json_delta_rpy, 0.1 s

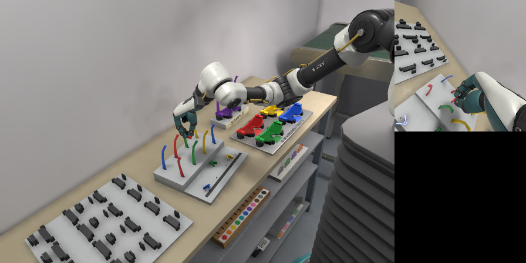R 431 -464 174, -1 1 -100, 67 -74 -2, 0, tips 16 40 125, 23 55 126, 6 52 126, -10 41 57, -22 41 52. Base. Camera 725 236 697, -35 -75 -56, -88 47 -9

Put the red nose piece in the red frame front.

{"arm": {"position": {"x": 1.3, "y": -0.3, "z": -0.7}}, "base": {"forward": -2.4, "left": 1.1, "turn_left": -0.5}}
